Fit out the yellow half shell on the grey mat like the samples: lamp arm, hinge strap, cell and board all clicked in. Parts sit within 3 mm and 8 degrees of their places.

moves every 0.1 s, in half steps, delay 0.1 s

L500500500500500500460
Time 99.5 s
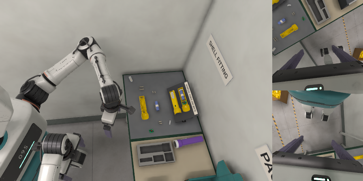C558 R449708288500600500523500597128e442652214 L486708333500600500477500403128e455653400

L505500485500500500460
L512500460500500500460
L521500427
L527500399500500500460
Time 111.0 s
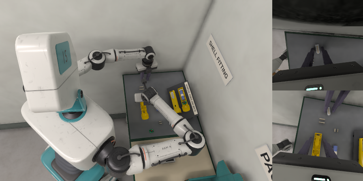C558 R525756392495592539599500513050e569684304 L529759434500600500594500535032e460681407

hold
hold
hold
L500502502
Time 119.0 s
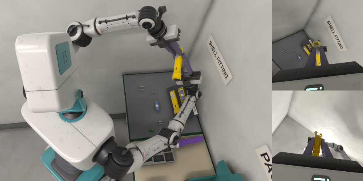C558 R560657400450418528423557529029e552715318 L558655400562578513577443471025e449633399

L500498502
L496492501
L492488500
hold
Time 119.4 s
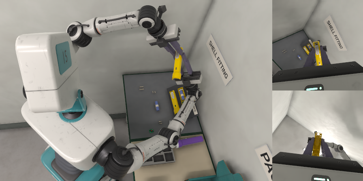C558 R560656400450418528423557529029e552715319 L558654400562578512577443471023e448633399

hold
L500500500500500500477
hold
hold
hold
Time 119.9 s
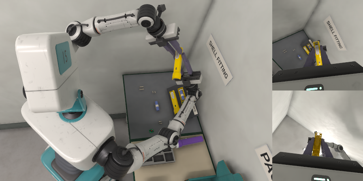C558 R560656400450418528423557529029e552715319 L557653400562578512577443471022e448632399

hold
hold
hold
L504506501
L510512502
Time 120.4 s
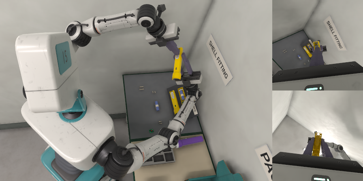C558 R560656400450418528423557529029e552715318 L557653400562578512577443471000e448632399

L512514502
L512514502
L512516502
L512518502
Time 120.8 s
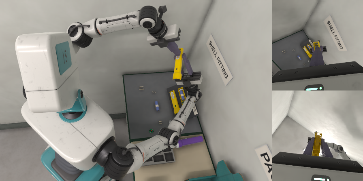C558 R561658400451418529423557529029e552715318 L559655400562578512577443471000e449633399

L512518500
hold
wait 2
L510516502
L512518502
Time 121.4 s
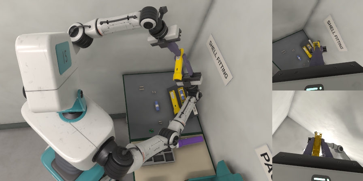C558 R561658401451418530423557529029e552715318 L560655400562578512577443471000e450634399

L512518500
Le502502498
hold
hold
